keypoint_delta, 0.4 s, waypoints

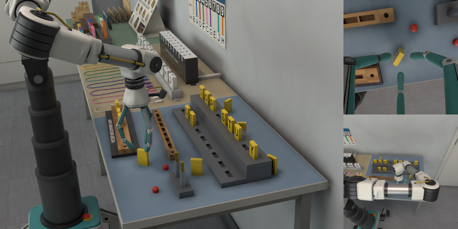R -142 738 1384, 0 100 0, -44 0 -90, 47, tips 0 -30 200, 26 15 199, -26 15 199. Base. Camera 813, -3 42 91, 100 6 0

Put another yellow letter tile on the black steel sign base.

R500517501496500491504500508t500505500i496498500m504498500 B500500500
